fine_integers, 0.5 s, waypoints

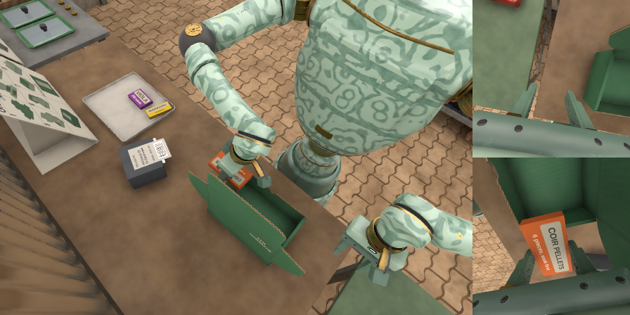R 441 -116 142, 0 -25 -97, 100 3 -1, 57. L 423 247 153, 17 1 -99, 0 -100 -1, 50. Base. Camera 712 98 773, -42 -31 -85, -68 73 7
44122,-11595,14250,20521,21221,-2692,5694,42281,24727,15272,-31190,-11,-2696,4973,0,0,0

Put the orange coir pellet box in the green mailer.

44951,-2276,8485,20546,21265,-2598,5510,42273,24743,15268,-31201,-9,-2700,4973,-2,1,0
